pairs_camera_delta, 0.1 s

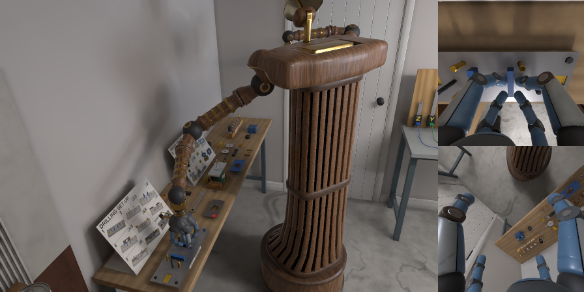R 487 -478 2274, 9 88 46, -94 -8 33, 195, tips 0 -110 179, 109 0 179, 0 109 179, -109 0 179. L -163 475 1597, 10 89 45, -43 -37 82, 30, tips 0 26 177, 25 1 177, 0 -24 176, -23 0 177. Base. Camera 1195, -8 -88 -46

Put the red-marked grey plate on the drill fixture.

R: position x=+0 y=+0 z=+0 rotation rx=+0.0 ry=+0.0 rz=+0.1 | L: position x=-2 y=-22 z=-11 grip=-18 thumb thumb_x=+0 thumb_y=-4 thumb_z=-2 index index_x=-7 index_y=+0 index_z=-3 middle middle_x=+0 middle_y=+5 middle_z=-2 ring ring_x=+5 ring_y=+0 ring_z=-2 | base forward=+0 left=+0 turn_left=+0.0
